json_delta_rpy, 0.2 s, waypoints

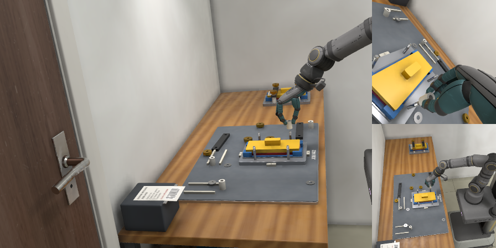R 397 -72 863, 0 0 -100, 100 7 0, 10, tips 13 28 105, 18 52 106, 3 51 106. Base. Camera 285 1287 1338, 30 -90 -31, -95 -27 -14

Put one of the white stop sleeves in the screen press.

{"arm": {"position": {"x": -0.6, "y": 0.4, "z": -1.1}, "grip": 0.00, "thumb": {"thumb_x": 0.0, "thumb_y": 8.0, "thumb_z": -2.1}, "index": {"index_x": -0.4, "index_y": -4.7, "index_z": -1.2}, "middle": {"middle_x": 0.3, "middle_y": -3.2, "middle_z": -1.2}}, "base": {"forward": -0.1, "left": -0.1, "turn_left": 0.0}}
